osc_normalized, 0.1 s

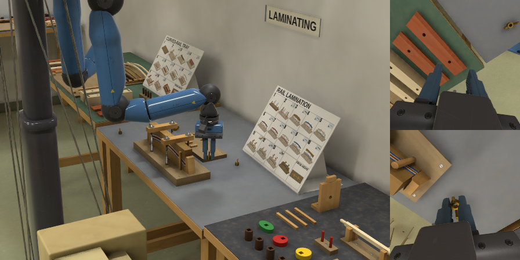R 391 -341 118, 0 -1 -100, 83 -56 1, 15. L 337 431 197, 8 6 -99, -78 -62 -10, 44. Base. Camera -539 -1961 935, 44 82 -36, 88 -47 1

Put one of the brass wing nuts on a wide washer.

[-0.057, 0.114, 0.065, 0.003, -0.001, -0.080, 0.99, 0.000, 0.000, 0.000, 0.000, 0.000, 0.000, 0.06, 0.000, 0.000, 0.000]
